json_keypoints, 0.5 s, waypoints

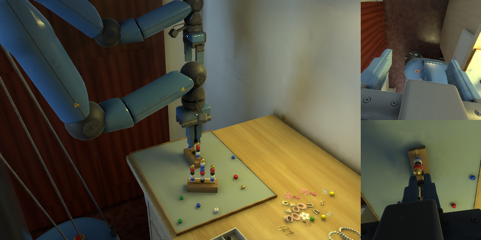R 495 -137 84, 0 0 -100, 100 5 0, 11. L 645 204 197, 0 0 -100, 0 -100 0, 94. Base. Camera 141 -957 695, 30 80 -51, 93 -37 -3
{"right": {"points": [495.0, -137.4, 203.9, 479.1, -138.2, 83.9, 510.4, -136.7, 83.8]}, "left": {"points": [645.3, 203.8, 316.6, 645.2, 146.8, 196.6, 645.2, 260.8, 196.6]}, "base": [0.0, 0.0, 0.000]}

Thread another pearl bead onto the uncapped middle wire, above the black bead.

{"right": {"points": [494.3, -137.1, 178.2, 471.0, -138.2, 58.3, 517.2, -136.0, 58.2]}}
